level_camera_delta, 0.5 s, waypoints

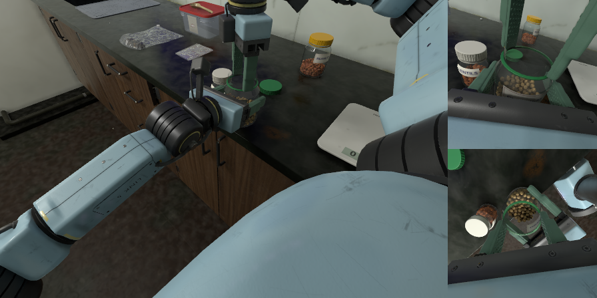R 39 225 412, 1 100 1, 26 0 -97, 60. L 46 275 420, 60 20 77, 79 0 -61, 78. Camera 363, 0 74 68, 100 0 0

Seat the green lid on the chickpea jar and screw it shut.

R500499500500500500528 L500500500500500500490
